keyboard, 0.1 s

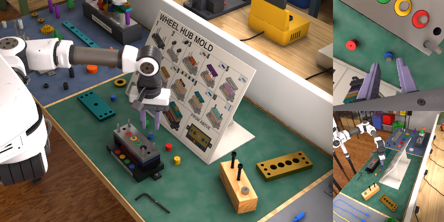R -47 926 1054, 0 100 0, -99 0 14, 28. Base. Camera 1861, 0 64 77, 100 0 0

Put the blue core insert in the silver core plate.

> f4
